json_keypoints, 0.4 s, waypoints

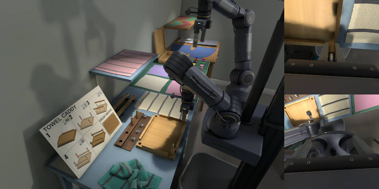R 309 -7 517, 0 0 -100, 0 -100 0, 110. L 285 112 78, 0 -1 -100, 16 -99 1, 15. Base. Camera 30 962 794, 47 -70 -54, -83 -56 0
{"right": {"points": [309.4, -6.6, 636.9, 309.1, 58.3, 516.9, 309.1, -71.7, 517.0]}, "left": {"points": [285.4, 112.5, 197.6, 288.1, 94.6, 77.7, 282.4, 128.8, 77.5]}, "base": [0.0, 0.0, 0.000]}

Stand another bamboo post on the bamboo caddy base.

{"right": {"points": [309.3, -6.6, 636.9, 309.1, 58.4, 516.9, 309.1, -71.6, 516.9]}, "left": {"points": [284.8, 112.6, 184.8, 286.4, 101.9, 64.9, 283.1, 121.6, 64.7]}}
